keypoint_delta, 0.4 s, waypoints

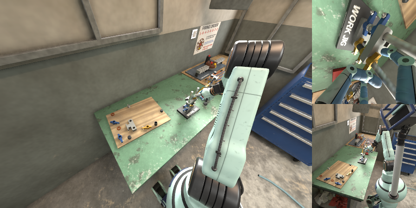R 330 574 600, -32 84 44, -49 -55 68, 75, tips 0 28 101, 47 27 147, -47 27 147. Base. Head -37 47. Camera 709, 0 73 69, 100 0 0

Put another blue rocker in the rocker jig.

R492451440505502499515504508t500500501i500500500m500500500 B500500500
